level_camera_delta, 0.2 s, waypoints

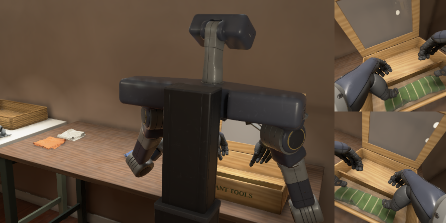R 373 553 1342, -34 93 15, 46 3 89, 50, tips 15 14 124, 21 79 125, 4 80 125, -12 80 122, -28 82 109. L 253 554 1406, 32 93 -20, -45 -3 -89, 52, tips 15 -13 124, 21 -80 125, 4 -80 125, -13 -80 122, -27 -83 109. Base. Camera 1538, 1 25 97, 100 -2 0

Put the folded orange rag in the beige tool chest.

R508489505500500500501t500500500i500500500m500500500r500500500l500500499 L499489510501500499501t500500500i500500500m500500500r500500500l500500500 B500500500
